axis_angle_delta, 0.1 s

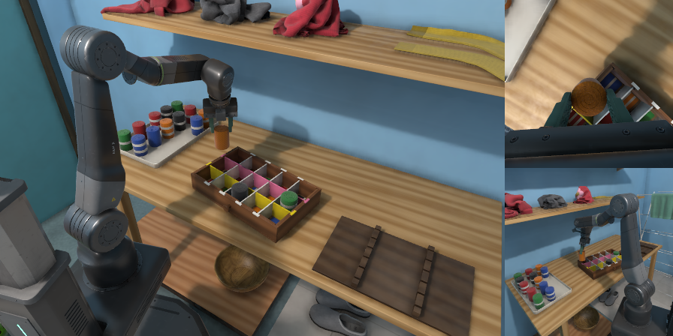R 527 -195 182, 25 9 -97, 35 -94 0, 51. Base. Camera -441 -540 768, 78 19 -60, 24 -97 1

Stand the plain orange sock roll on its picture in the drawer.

position: -3.1 -4.4 0.1; rotation: -0.81 0.50 -0.31 0.3; gripper: 3.6
base: 0.0 0.0 0.0
